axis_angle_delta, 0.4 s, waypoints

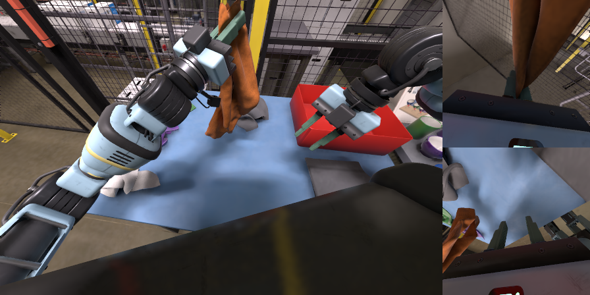R 362 -293 202, 7 34 -94, -87 -43 -23, 39. L 529 -136 411, 48 -77 41, 85 53 0, 4. Base. Head -14 54. Camera 185 -18 499, 56 -14 -81, -25 -97 0

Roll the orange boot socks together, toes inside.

right position: 0.0 0.0 0.0
left position: 0.0 -0.1 4.5; rotation: 0.61 0.46 -0.64 0.1; gripper: 0.0
base: 0.0 0.0 0.0
head: 0.0 -0.1
